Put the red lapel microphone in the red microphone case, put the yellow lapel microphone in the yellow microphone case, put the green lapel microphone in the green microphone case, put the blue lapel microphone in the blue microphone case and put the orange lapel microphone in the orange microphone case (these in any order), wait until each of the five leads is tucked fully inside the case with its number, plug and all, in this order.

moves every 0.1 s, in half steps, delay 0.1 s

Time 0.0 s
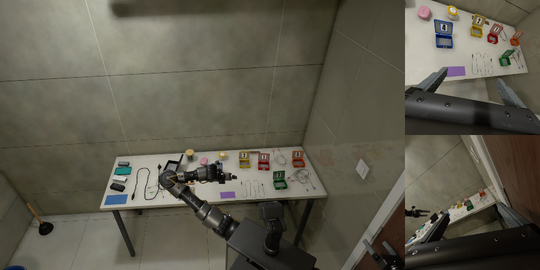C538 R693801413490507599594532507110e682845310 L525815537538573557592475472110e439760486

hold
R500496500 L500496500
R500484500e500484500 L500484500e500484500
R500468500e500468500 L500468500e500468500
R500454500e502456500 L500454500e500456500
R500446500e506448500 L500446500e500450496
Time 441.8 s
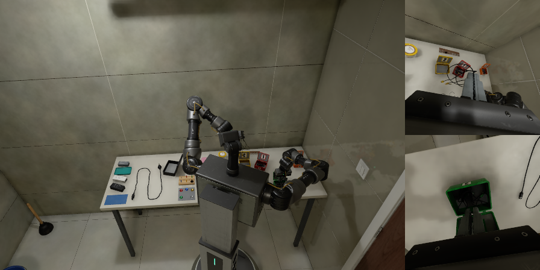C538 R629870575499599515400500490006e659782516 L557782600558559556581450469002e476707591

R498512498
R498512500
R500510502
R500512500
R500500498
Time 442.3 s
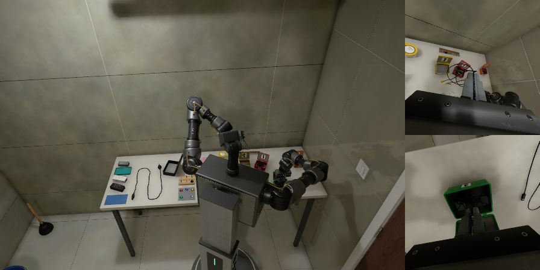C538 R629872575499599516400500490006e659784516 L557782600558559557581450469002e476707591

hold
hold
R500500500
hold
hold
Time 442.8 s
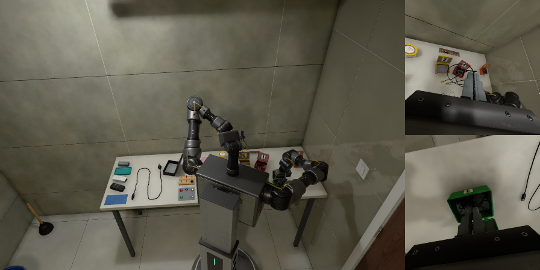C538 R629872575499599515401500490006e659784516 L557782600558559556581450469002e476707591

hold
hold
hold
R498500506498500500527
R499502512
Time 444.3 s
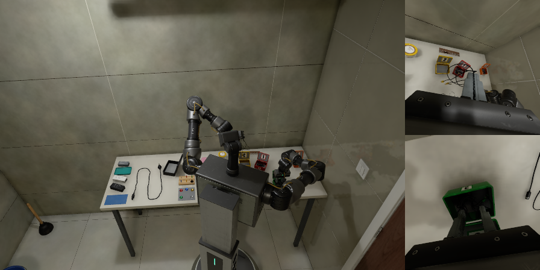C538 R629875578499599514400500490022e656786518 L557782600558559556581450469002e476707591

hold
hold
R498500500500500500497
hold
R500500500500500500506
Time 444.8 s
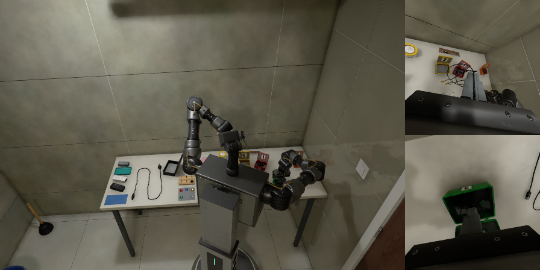C538 R628875578499599514400500490000e656786519 L557782600558559557581450469002e476707591

hold
hold
hold
hold
R500498500500500500497
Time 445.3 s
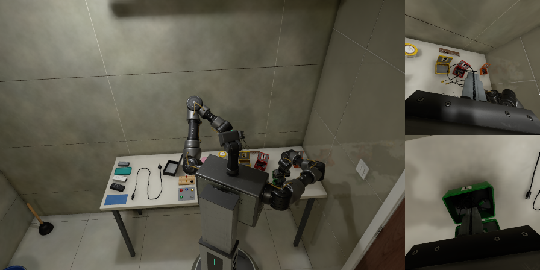C538 R628875578499599514400500490002e656786519 L557782600558559557581450469002e476707591

hold
hold
R500500500500500500507
R500500500500500500490
hold
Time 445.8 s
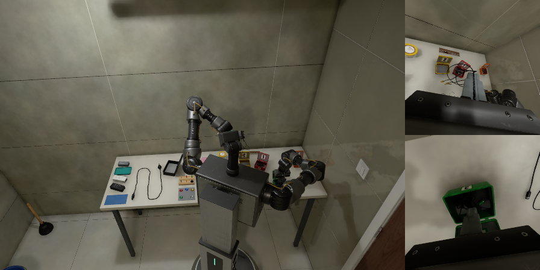C538 R629875578498599514400500490000e656786519 L557782600558559557581450469002e476707591

hold
hold
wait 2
R500504492
R499506486
R499510484498500500500
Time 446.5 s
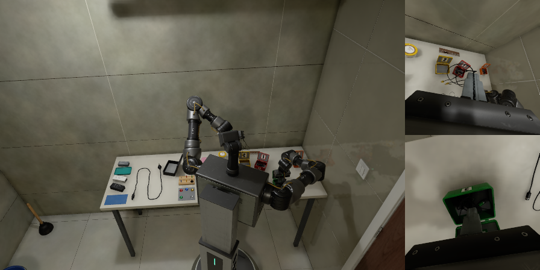C538 R628876577499599514401500490000e657786518 L557782600558559556581450469002e476707591

R499512488496500500514
R498510492496500500513
hold
R500504498
hold
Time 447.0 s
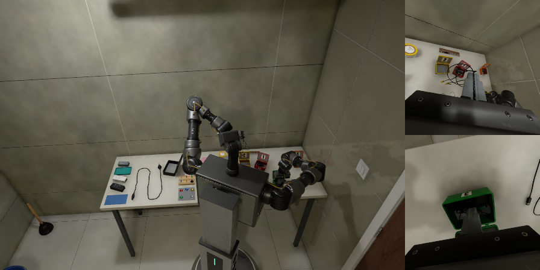C538 R628877575499599512401500490000e656787518 L557782600558559557581450469002e476707591

hold
hold
hold
hold
hold
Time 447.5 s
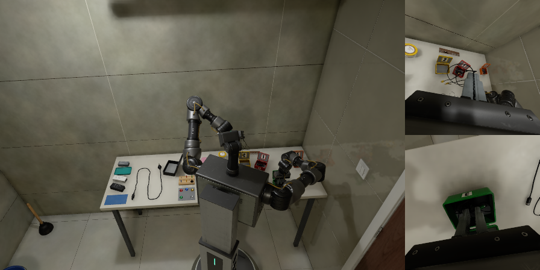C538 R628877575498599512401500490013e656787518 L557782600558559557581450469002e476707591

R500502500
R500490500
R500476498502500500500
R500468500
R500464498502500500500
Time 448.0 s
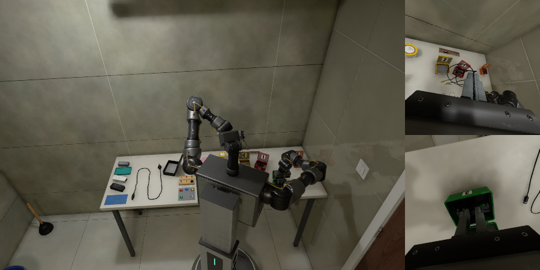C538 R628873575498599513400500490013e658785517 L557782600558559556581450469002e476707591

R500462498504500500500
R500460498
R502458500504500500500
R502462500506500502500
R500476498e508480494
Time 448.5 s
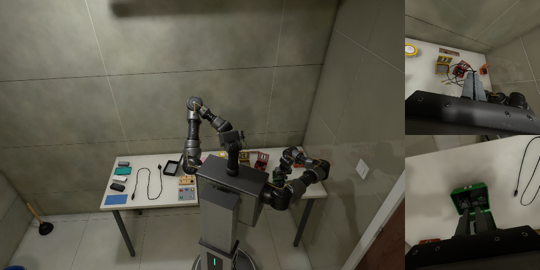C538 R629863575498599517400500490013e661779514 L557782600558559556581450469002e476707591

R500490500e502486500
Re498494504
hold
hold
hold
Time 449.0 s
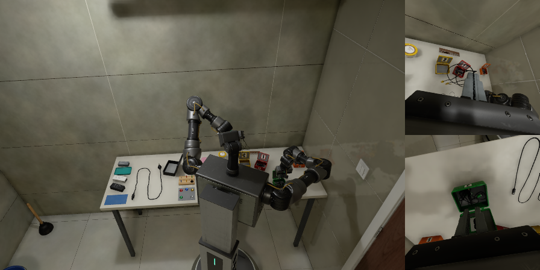C538 R629862575498598517400500490013e661777514 L557782600558559556581450469002e476707591

hold
hold
hold
hold
hold
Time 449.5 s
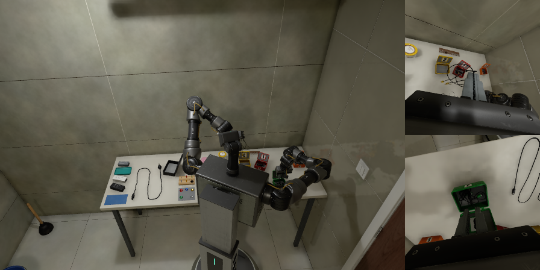C538 R629862575498598517400500490013e661777514 L557782600558559557581450469002e476707591

hold
R500496498500498498500 L500500500498498500500
R500478498502492498500 L504504506488490495500
R502454498506484494500 L509506514475480489500
R504430494511470489500e515438483 L513508521465470488500e495508510
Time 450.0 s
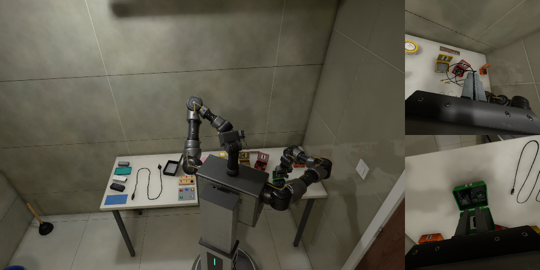C538 R629857575499598519401502484013e662775513 L558783602556561555581445479002e476709592

R504418492515456483500e517424475 L513510523461464486500e500510510
R505418488515448479500 L515510521461462486500e506512510
R507426488517444475500 L515512521459460486500e508514510
R507436490517442473500 L515512523461458486500
R507446490515442471500 L515512525463456486500
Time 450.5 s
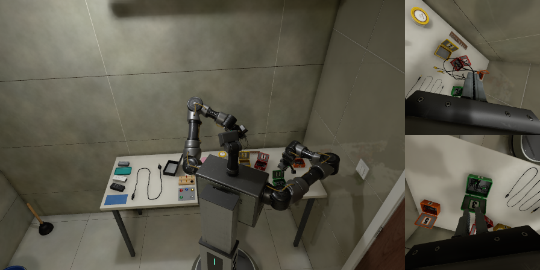C538 R630837572506594534421525444013e666759505 L562786608546574549572436529002e477712595

R507454490514444467500 L515512523465456488500
R505460490514444465500 L515510523465454490500
R505464488514446465500 L515512523467454490500
R507466488512448463500 L515514523468452492500
R507468488512448459500 L513518523470450493500
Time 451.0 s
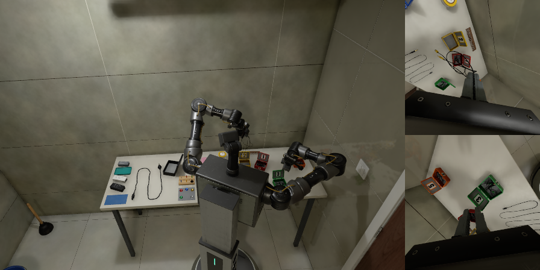C538 R632827569512585550469552420013e670754498 L566789614535584541544446572002e484716597

R505470490512448457500e507484478 L513522521470450495500e540512502
R507470490510452457500 L513528521472448497500
R507468490510454455500 L513536521472444497500
R507470488508454454500 L511544517472444501500e558518493
R507470490508456454500e503476480 L511552517474446505500e562518489
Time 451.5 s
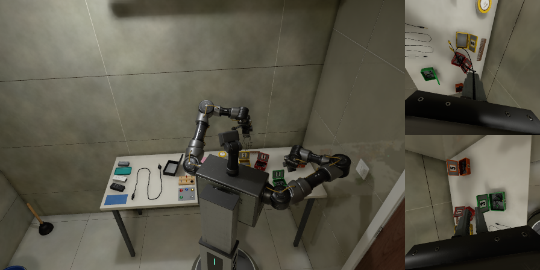C538 R634819566519574565528559424013e671751492 L569798620519594530500469595002e496721597

R506474492506466462500e499474486 L511552513478448507500e564530493
R504480492505476470500e500486490 L507554512480450507500e564536495
R500492496501486484500e502498496 L506548510484456507500e557526487
R500496500 L504540510488464507500e552524489
R500500500500500500500 L502522506494478504500
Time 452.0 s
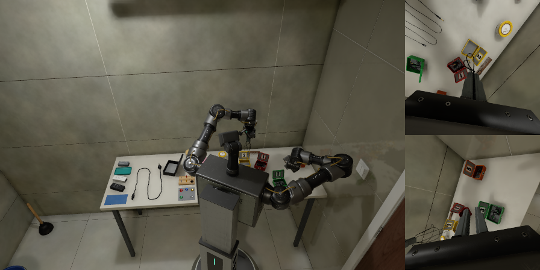C538 R634815565521567571555552434013e672747490 L571811623502598518462484591002e512728595

L500508502
hold
hold
hold
hold
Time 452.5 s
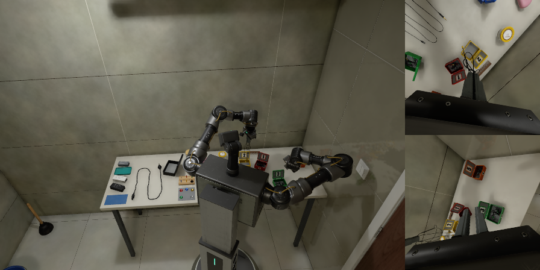C538 R634815565521567571554552434013e671748490 L571812623501598518459484590002e513729595

hold
hold
hold
hold
hold
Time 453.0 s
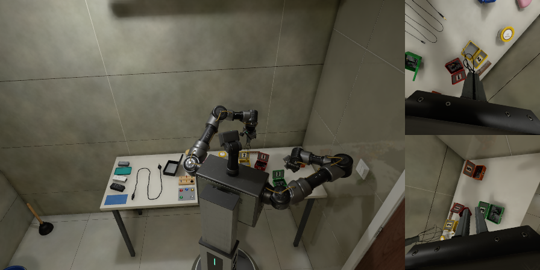C538 R634815565521567571554552434013e671748490 L571812623501598518459484590002e513729595

hold
hold
hold
hold
hold
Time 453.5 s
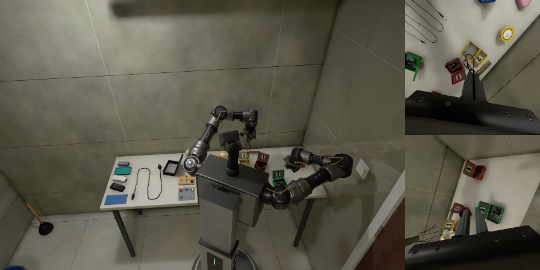C538 R634815565521567571554552434013e672748490 L571812623501598518459484590002e513729595

hold
hold
hold
hold
hold
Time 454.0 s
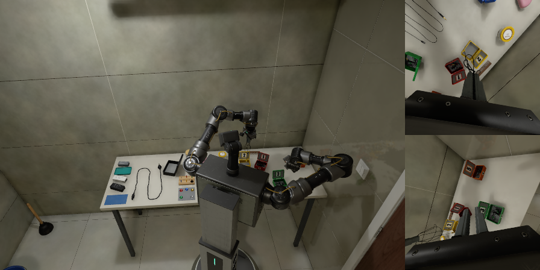C538 R634815565521567571554552434013e672748490 L571812623501598518459484590002e513729595

hold
hold
hold
L500504502500518504500
L502508506498536508500
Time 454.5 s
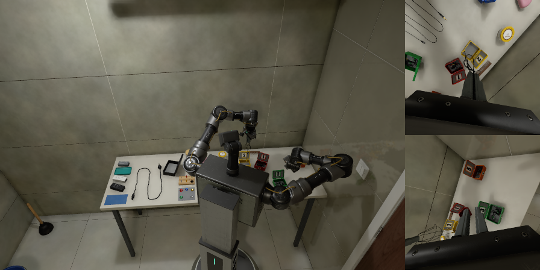C538 R634815565521567571554552434013e672748490 L571812623500598518463484592002e513729594

L504512510498548510500
L507514512500556510500
L506516510500560510500
L504514510500560510500
L502514510500560510500
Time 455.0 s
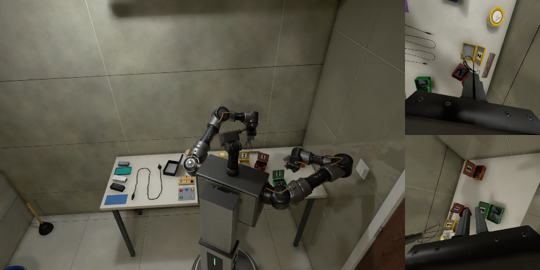C538 R634815565521567571554552434013e671748490 L573816626500599517513483598002e516730593

L504516510500560510500e508510500
L506522510500556510500e508522506
L506528510500550508500e510526507
L506532508500536506500e508524506
L504536506500524504500e508528508
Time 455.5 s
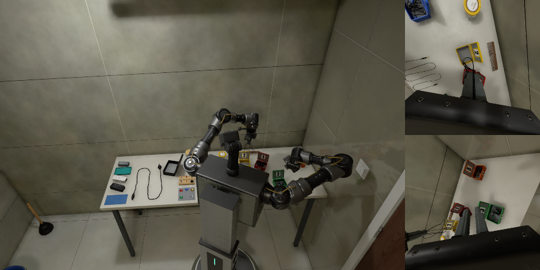C538 R634815565521567571554552434013e671748490 L574822628500599517557486581002e519735594

L504534504500516502500e505532512
L502536502500514502500
L498536502
L494536500500504500500
L486536499
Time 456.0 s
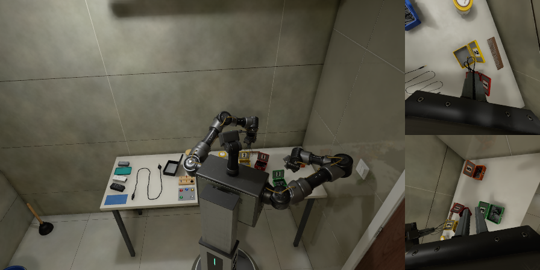C538 R634815565521567571554552434013e671748490 L574832629500599517565487575002e519742597

L476536497
L470536497
L468534498
L470536497
L472534497
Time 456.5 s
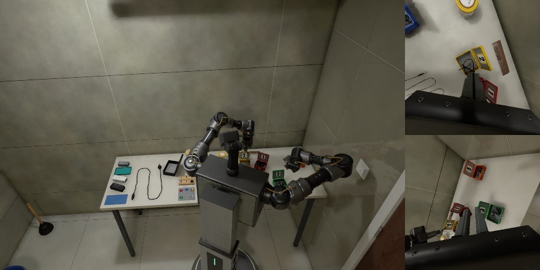C538 R634815565521567571554552434013e672748490 L567841629500599517565487575002e513746602

L472534497
L476532495
L484520497
hold
hold
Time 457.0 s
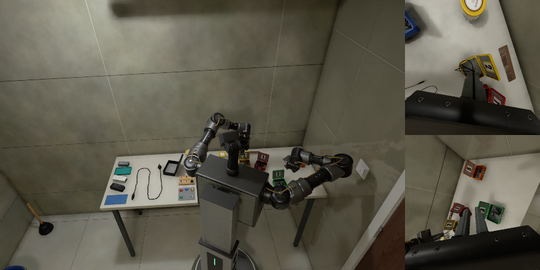C538 R634815565521567571554552434013e672748490 L562847628500599517565487575002e509749604

hold
hold
hold
hold
hold
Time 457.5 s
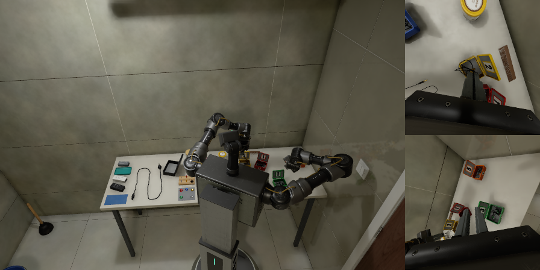C538 R634815565521567571554552434013e671748490 L562847628500599517565487575002e509749604

hold
hold
hold
hold
hold
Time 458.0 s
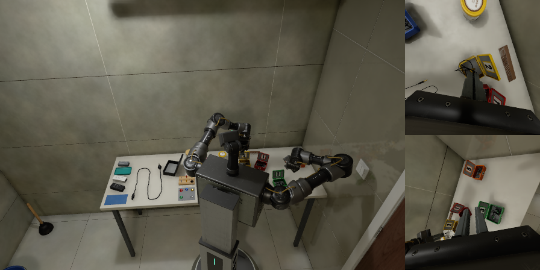C538 R634815565521567571554552434013e671748490 L562847628500599517565487575002e509749604

hold
hold
L511500511500502502500
L521500521500506502500e522516493
L525506523502512502500e526522493
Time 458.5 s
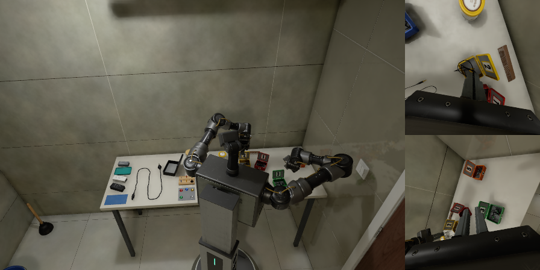C538 R634815565521567571554552434013e671748490 L564847630500599517566488574002e512751603

L523512517502522504500e526518491
L517520511500534506500e520520493
L510528503500546508500e514526497
L506526500500554510500e504528502
L504520498500560510500e502520502
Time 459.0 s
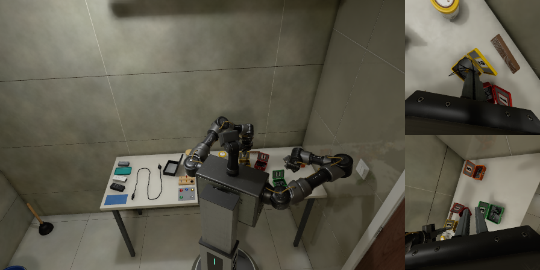C538 R634815565521567571554552434013e671747490 L569853632499598517588492548002e517757602

L502516498500564510500e504510500
L502514498501564512500e502512500
L502512496501564512500
L502512498499562512500e502512500
L504512498498564510500
